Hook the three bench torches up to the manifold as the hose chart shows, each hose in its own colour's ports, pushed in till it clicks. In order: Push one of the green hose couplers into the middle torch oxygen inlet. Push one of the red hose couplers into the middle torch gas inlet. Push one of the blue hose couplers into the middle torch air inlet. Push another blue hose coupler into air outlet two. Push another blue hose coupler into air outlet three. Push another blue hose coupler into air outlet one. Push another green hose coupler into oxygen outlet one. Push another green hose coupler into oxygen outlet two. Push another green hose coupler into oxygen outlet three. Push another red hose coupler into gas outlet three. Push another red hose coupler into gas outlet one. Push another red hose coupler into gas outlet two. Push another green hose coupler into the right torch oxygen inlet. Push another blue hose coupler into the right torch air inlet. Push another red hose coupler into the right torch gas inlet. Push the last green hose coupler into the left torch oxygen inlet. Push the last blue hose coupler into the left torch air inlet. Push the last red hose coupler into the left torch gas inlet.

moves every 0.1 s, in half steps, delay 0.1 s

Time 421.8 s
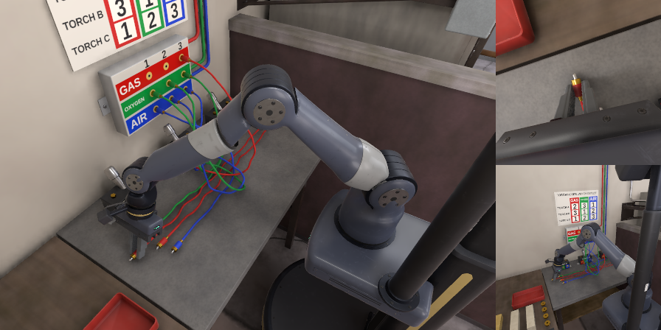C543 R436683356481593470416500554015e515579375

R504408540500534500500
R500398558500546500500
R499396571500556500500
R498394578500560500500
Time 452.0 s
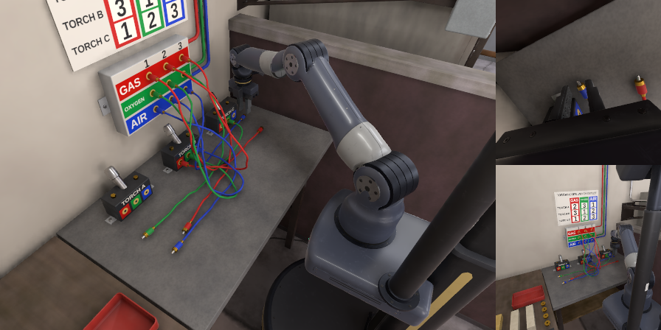C543 R505682517505600504579498439027e544595447

R503528497
R514514491
R524508484
R533506479
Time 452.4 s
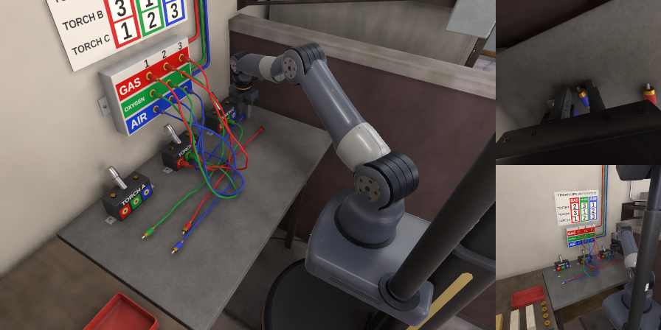C543 R506687516504600504581500442028e544595447

R533504479500500497500
R524488484504502493500
R511470488511502488500
R493456485518506484500
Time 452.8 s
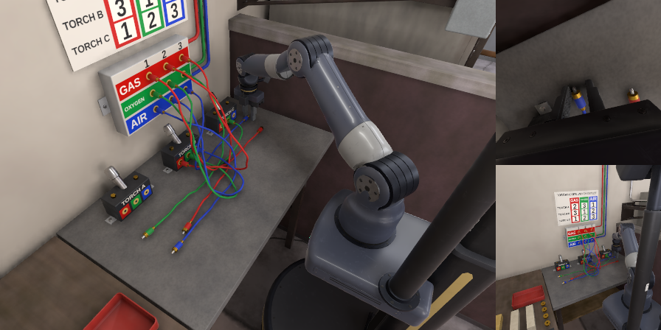C543 R511685513507600507581499441027e546589444

R484458476522510482500
R482466478519510485500
R487476482514508488500
R496488490507504493500
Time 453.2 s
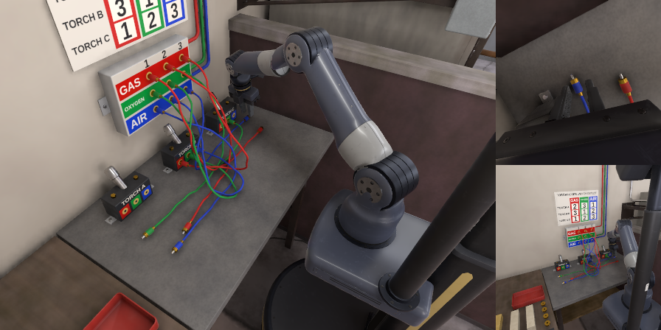C543 R507678509518596520576499436027e542583437

hold
hold
hold
hold
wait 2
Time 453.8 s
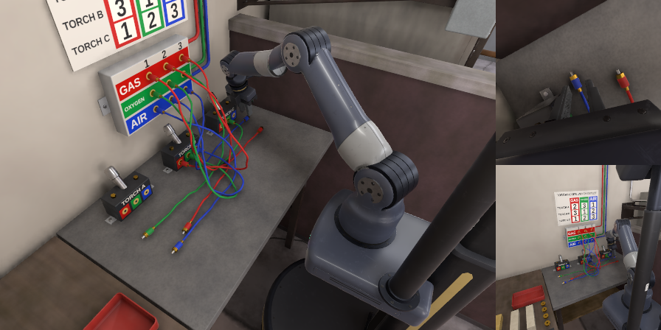C543 R507677508521595522576498435027e541583436

R501500496
hold
R501498499
hold
R503500500
R503508503500492500500
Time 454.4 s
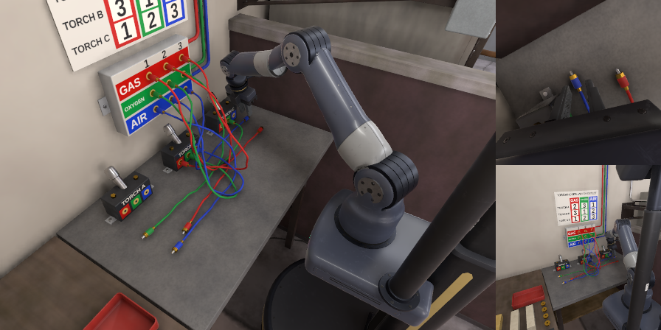C543 R507677508521595522576498435027e541583436

R502516507500484500500
R502524510501480501500
R503528511500480503500
R503528506499486501500
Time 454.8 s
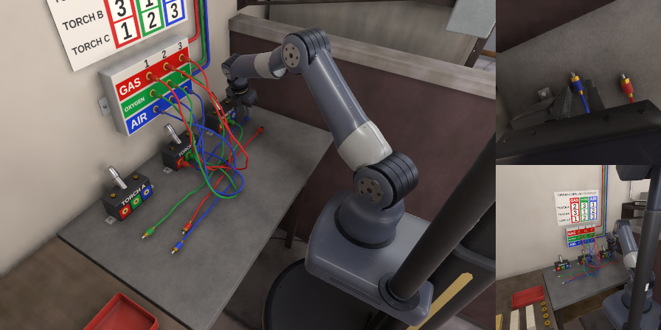C543 R507680510518595524582499442027e541584437

R501526501500494500495
R501518499
R501508499
hold
